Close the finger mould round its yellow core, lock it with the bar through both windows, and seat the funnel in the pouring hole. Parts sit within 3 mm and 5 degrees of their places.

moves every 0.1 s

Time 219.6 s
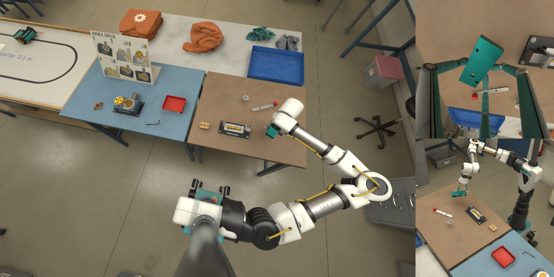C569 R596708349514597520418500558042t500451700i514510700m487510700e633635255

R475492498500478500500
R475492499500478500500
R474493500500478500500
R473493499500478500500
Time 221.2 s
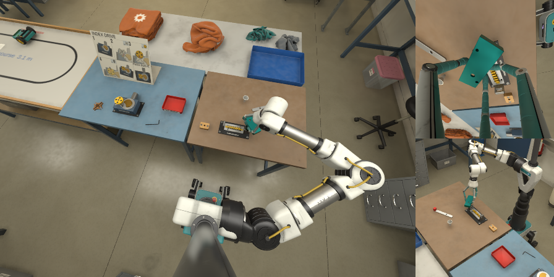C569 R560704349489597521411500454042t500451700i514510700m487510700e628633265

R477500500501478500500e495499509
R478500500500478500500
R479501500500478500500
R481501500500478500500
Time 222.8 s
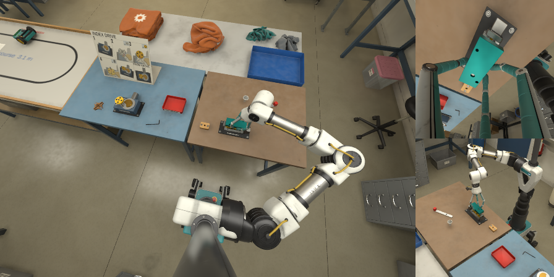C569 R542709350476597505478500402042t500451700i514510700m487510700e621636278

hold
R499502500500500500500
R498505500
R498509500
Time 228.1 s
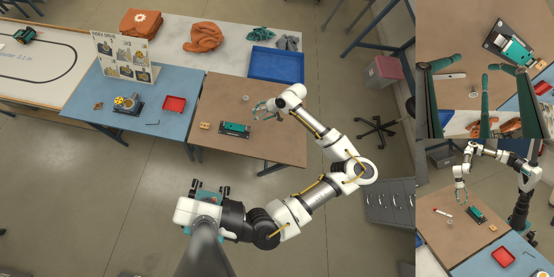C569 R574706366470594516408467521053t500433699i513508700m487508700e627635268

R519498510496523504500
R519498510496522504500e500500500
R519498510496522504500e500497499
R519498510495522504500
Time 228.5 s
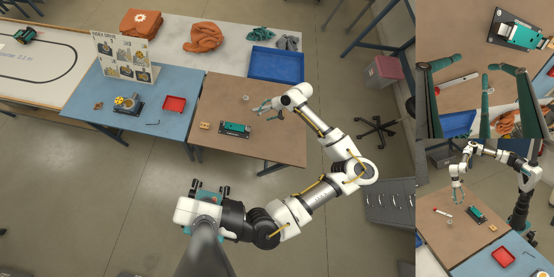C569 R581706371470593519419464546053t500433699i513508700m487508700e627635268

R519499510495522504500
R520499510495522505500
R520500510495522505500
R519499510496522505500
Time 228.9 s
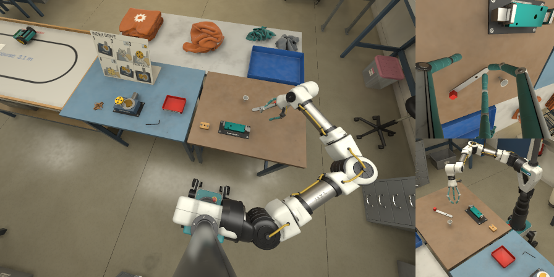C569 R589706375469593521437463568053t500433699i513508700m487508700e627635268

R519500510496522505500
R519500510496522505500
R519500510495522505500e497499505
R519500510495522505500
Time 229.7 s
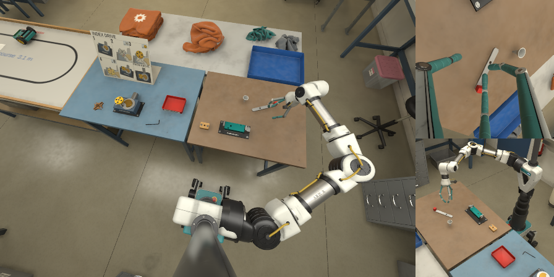C569 R603707383470592527486468594053t500433699i513508700m487508700e626636270

R517501509496522506500
R517501509495522506500e496502506
R516501509495522506500e495500507
R516501508496522506500e496500507
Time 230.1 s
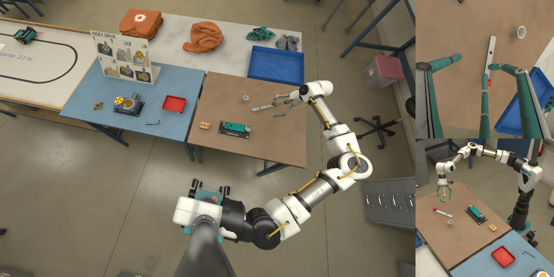C569 R608708386470591529511473596053t500433699i513508700m487508700e625636272

R515502508496522506500e496502507
R515502508496522507500e496503507
R515502508496522507500
R514503507496522507500
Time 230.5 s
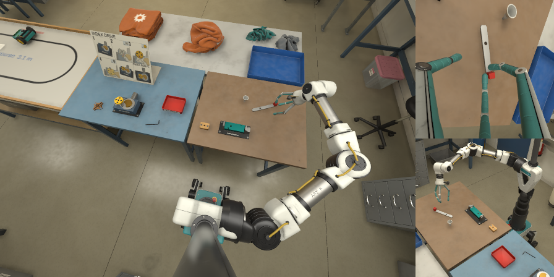C569 R614709389471590532538480590053t500433699i513508700m487508700e624636273

R514502507496521507500
R513502506496521507500
R512503506496522507500
R511504506496522507500
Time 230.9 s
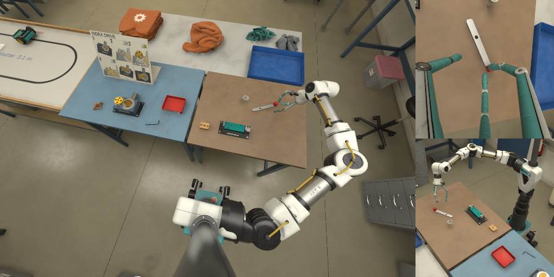C569 R620710392472589535564490576053t500433699i513508700m487508700e623636275

R511504505496522507500
R510504505497521507500e496502506
R510504504497521507500
R508504504497522508500
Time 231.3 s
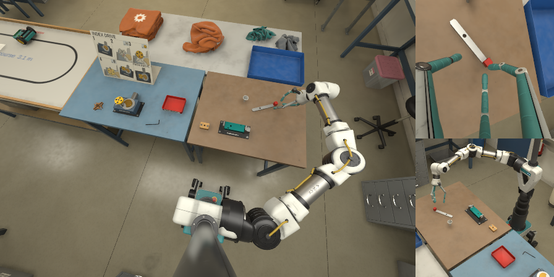C569 R624713395474588539582499557053t500433699i513508700m487508700e622637276

R508504503496522508500
R506505503496521508500
R505504503497519507500
R504503501498517506500
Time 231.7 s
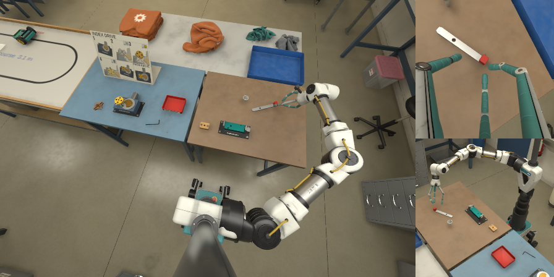C569 R627715396475588541593510535053t500433699i513508700m487508700e622638277

R503502501498513505500
R501501500499508503500
hold
hold
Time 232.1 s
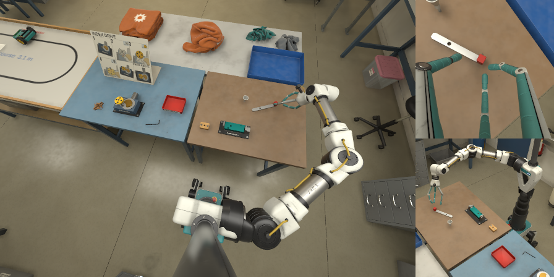C569 R628716397476587542596514526053t500433699i513508700m487508700e622639277

hold
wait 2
R498497498
hold
hold
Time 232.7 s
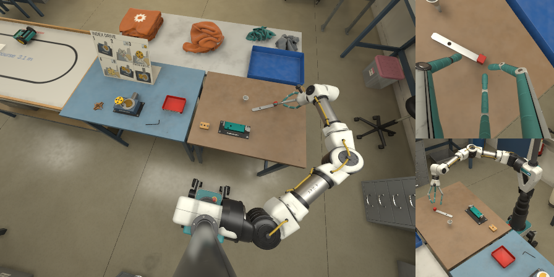C569 R628716397476587542596514526053t500433699i513508700m487508700e622638276

hold
R496506505
R495514511500501500500e487508518
R493520514e485514524
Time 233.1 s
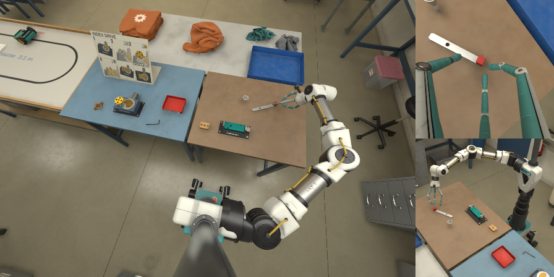C569 R627719399476587542596514525053t500433699i513508700m487508700e621639279

R493519514e485514521
R493516510
R494514507
R493510504
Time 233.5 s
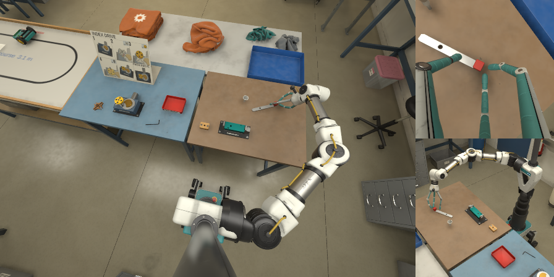C569 R625725403476587542596514525053t500433699i513508700m487508700e617643284

R493506501
R493501499
hold
hold
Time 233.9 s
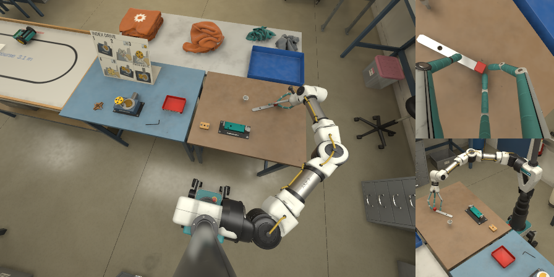C569 R624726403476587542596514525053t500433699i513508700m487508700e617644284

hold
Rt500514500i494496500m505496500
Rt500525500
Rt500521501
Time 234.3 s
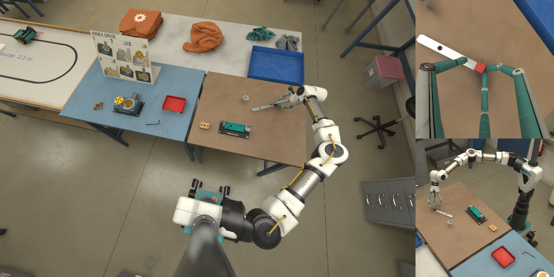C569 R624726403476587542596514525032t500452699i508505700m491505700e617644284

Rt500516501m502499500
Rt500515501
Rt500516501m502499500
Rt500516500m501500500
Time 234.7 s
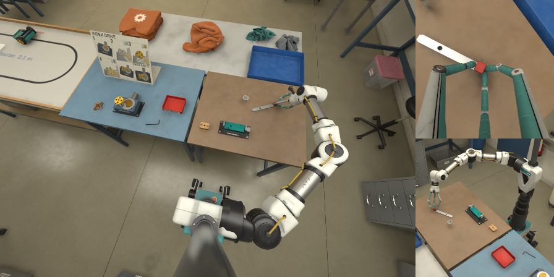C569 R624726403476587542596514525019t500470701i507504700m492505700e617644284

Rt500516499
Rt500518497m500498499
Ri500497499m500495498
Ri500493498m500490497
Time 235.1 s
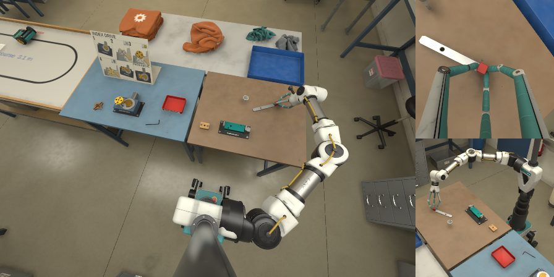C569 R624726403476587542596514525017t500478702i508508700m492509700e617644284

Ri500489497m500486497
Ri499486497m500482497
R498497499i499484497m501480497
R498491499
R498483499
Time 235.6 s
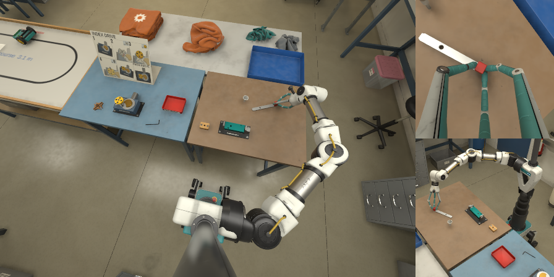C569 R624726403476587542596514525017t500473702i507503699m492504700e617644284

R499474499
R499469498
R498461498
R498455498e495482502
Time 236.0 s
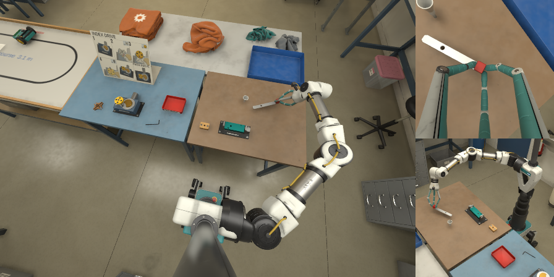C569 R624716403476587542596514525017t500472703i508502699m492503700e617640283

R498455498
R498462498
R498477498
R499488499
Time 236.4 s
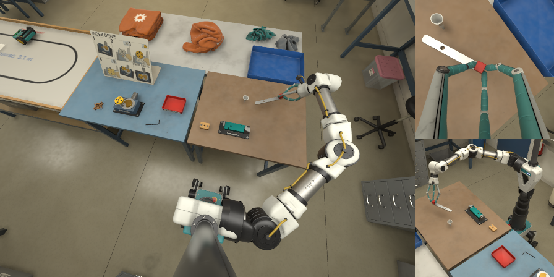C569 R624704403476587543596514525017t500472703i508502699m492503700e616633282

hold
hold
hold
B500502500
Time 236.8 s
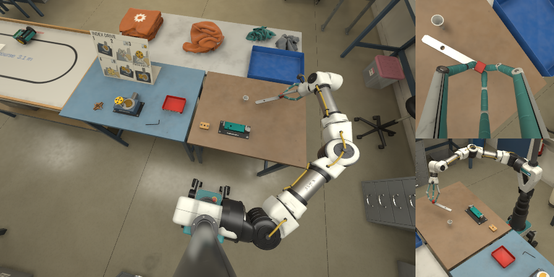C569 R624703403476587542596514525017t500472703i508502699m492503700e616633283

B501509500
B501523500
B502538499
B503551498
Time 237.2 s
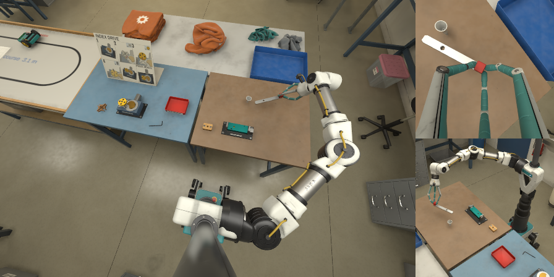C569 R621704404476587543596515525017t500472703i508502699m492503700e611633284

B504558498
R494497499 B503559499
B503553499
B503542499
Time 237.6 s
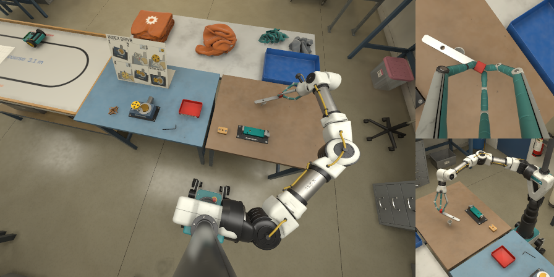C569 R624702403477588542596513525017t500472703i508502699m492503700e620633282

B502528500
B501512500
hold
hold
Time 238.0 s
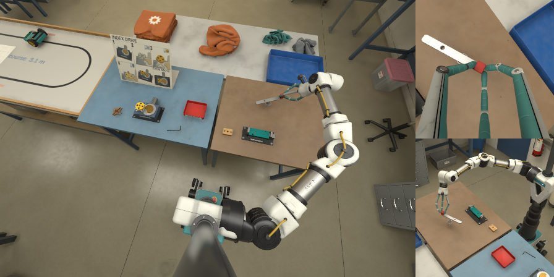C569 R627703402477588542596513525017t500472703i508502699m492503700e620634282

hold
hold
hold
hold
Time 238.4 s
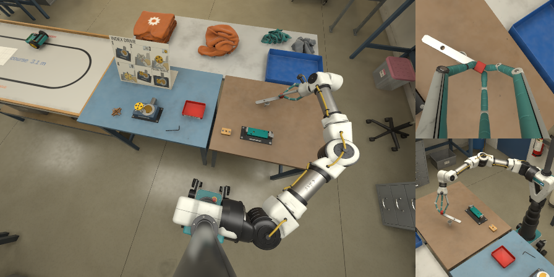C569 R624703403476587543596514525017t500472703i508502699m492503700e616633283

hold
hold
hold
R502492487500502501500
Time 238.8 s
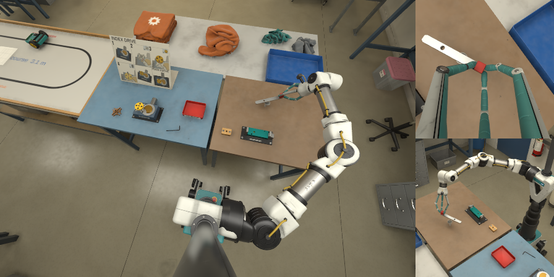C569 R624703403476587542596514525017t500472703i508502699m492503700e616633283

R505486476500504501500
R510479460500506501500
R513477451500507501500
R515478445500508502500e530490442
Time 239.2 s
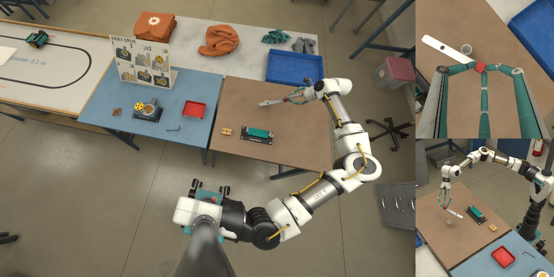C569 R628697390479587544597514518017t500472703i508502699m492503700e625629269

R516481442499508502500e527495441
R516485440499508502500e524499439
R516488439499508502500
R517493438499508502500
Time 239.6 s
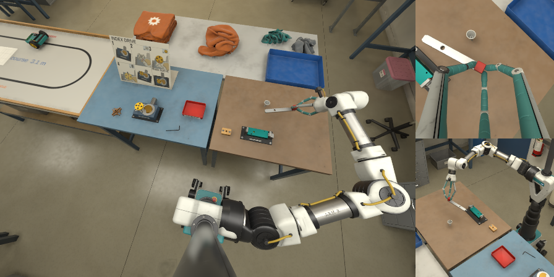C569 R633692373482587546598516509017t500472703i508502699m492503700e634628247

R517497438499508502500
R517502439499508502500
R516507440500508502500
R516514441500508501500
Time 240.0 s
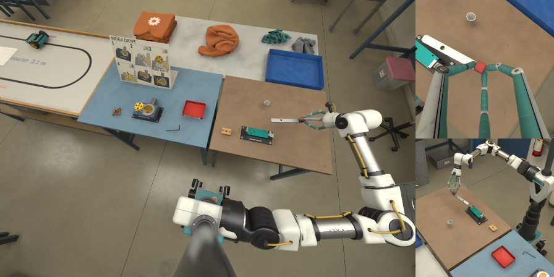C569 R641694349485586548598518498017t500472703i508502699m492503700e639637226

R515521443500509501500
R513528449499509502500
R511532457499509502500
R508531467499507502500
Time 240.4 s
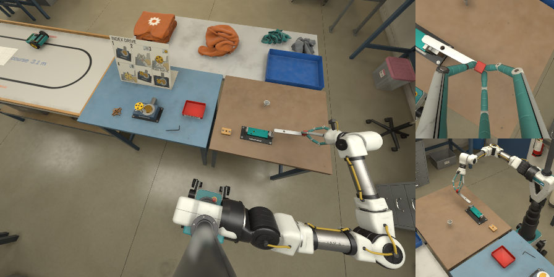C569 R645702334489586549597519488017t500472703i508502699m492503700e639651208

R505527477500505501500
R502516487
hold
R499500498500501500500
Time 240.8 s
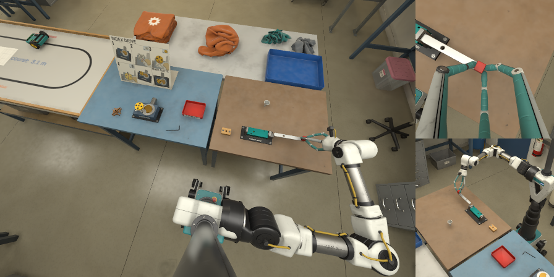C569 R647710328490586549597520484017t500472703i508502699m492503700e638656202

hold
R498498499
hold
R498499500
R496503500
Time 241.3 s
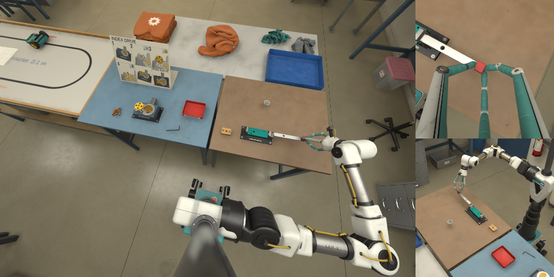C569 R647710328491586549597520483017t500472703i508502699m492503700e638656202

R494507500501501499500
R491508500
R490506501
R487502502
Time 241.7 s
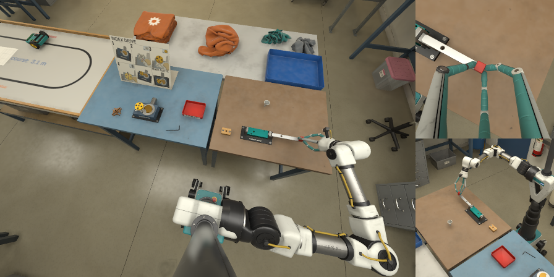C569 R645713329492586550597519482017t500472703i508502699m492503700e638657201

R485500503
R479499503500500500500
R472498504500500499500
R466498506
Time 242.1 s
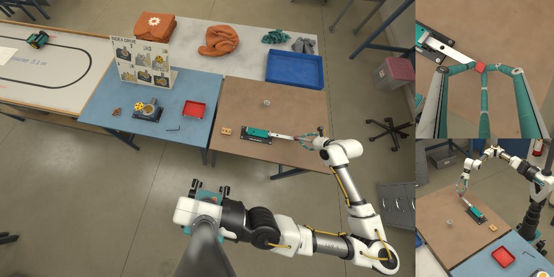C569 R638713330493586550597518482017t500472703i508502699m492503700e638656202

R461497508500500499500
R459497508500500499500
R458497508
R458498508500500499500
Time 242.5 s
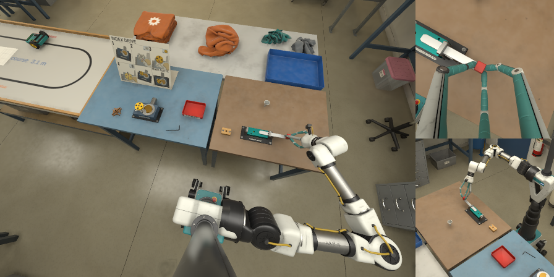C569 R624713333494587550597517482017t500472703i508502699m492503700e639654205

R459498508
R462498507
R468497506
R479498503
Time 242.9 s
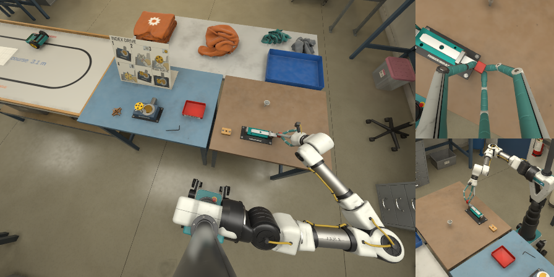C569 R612713336495587549597516482017t500472703i508502699m492503700e640651211

R489497501
hold
hold
R494497500
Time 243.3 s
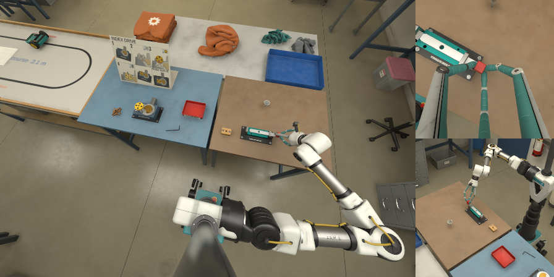C569 R611713336495587549597516482017t500472703i508502699m492503700e640651212

R489497501
R485497502
R485497502
R486497502
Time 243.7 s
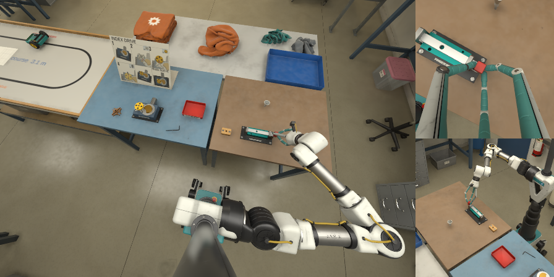C569 R607713337495587549597516482017t500472703i508502699m492503700e640650214

R488497501
R490497501
R491497501
R491497501
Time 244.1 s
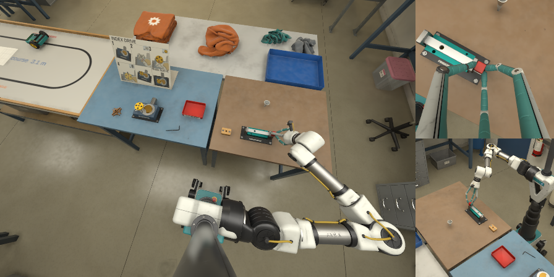C569 R604713338495587549597516482017t500472703i508502699m492503700e640649216

R491497501
hold
Ri500502501m501501500
Ri500502501m502500499
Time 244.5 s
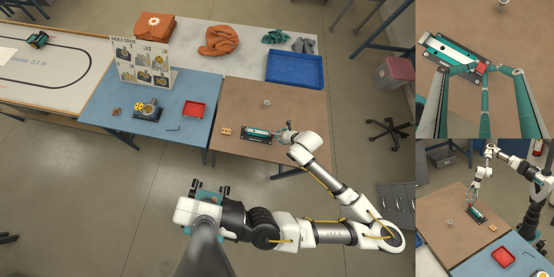C569 R602713338495587550597516482017t500474702i507505699m492506700e640648217

Ri500501501m503499498
Ri500496500m503492497
Rt500486500i501491499m504487496
Rt500483501i501486498m504482495
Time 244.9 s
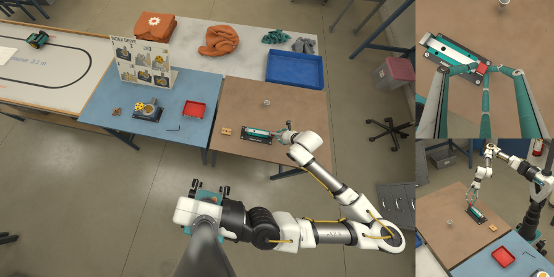C569 R603713338495587550597516482018t500476702i507508700m492508700e640648217

Rt500481500i501484496m505479494
Rt500482499i501486496m505481495
R494497499500499500500t500484498i501489496m505483496
Ri500494498m505487498
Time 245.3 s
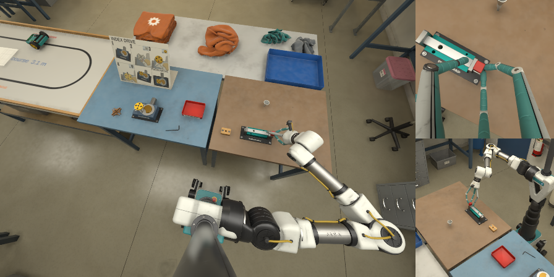C569 R603713338495587549597516481031t500450701i508499698m493500699e639648217

Rt500496500i499499500m505491499
hold
hold
Ri498503501m499502498
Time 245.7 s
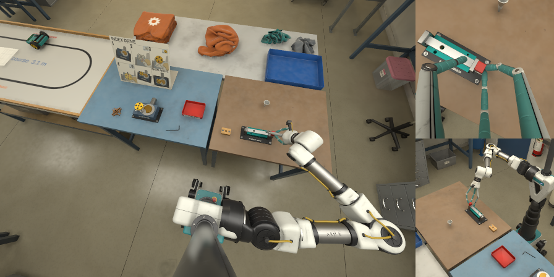C569 R602713338495587549597516482035t500446701i509503699m493504701e639648218

Ri497505501m499503497
Ri497505501m497503497
Ri497501500m499498497
Ri499495500m501494499
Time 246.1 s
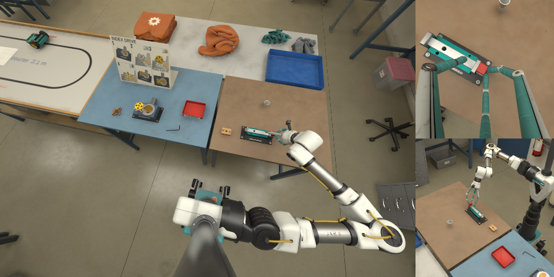C569 R602713338495587550597516482039t500446701i506509700m491509698e640648218

R499499499t500500498i501494499m495499501
R503493499t500505499m495500502
R506486498500500499500t500510499
R506477500500498498500t500512500
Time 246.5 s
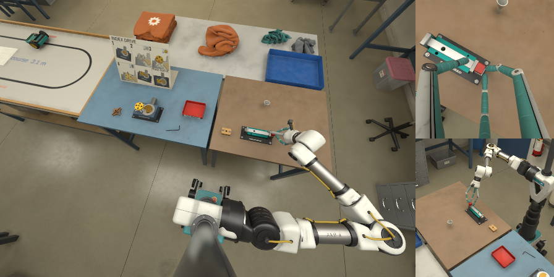C569 R604710338495587550597516482035t500453700i507504700m486508700e640648217

R503475502500495495500t500512500
R499479507500491492500t500512500
R497485510500487488500t500512500e499489512
R496491511500484486500t500513500e499488515
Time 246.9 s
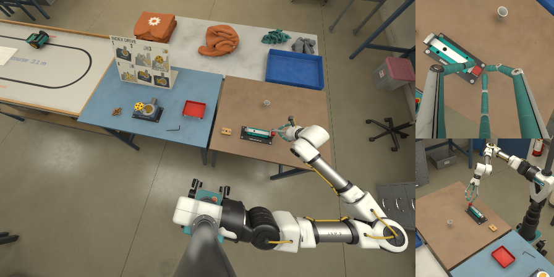C569 R605704340497587549599508492025t500467700i507504700m486508700e640646219

R495494510500483485500t500513500e500489512
R495495510500483485500t500512500
R495495510500483486500t500505498i499500497m508495497
R495496510499483486500t500503500i507505500m499500500
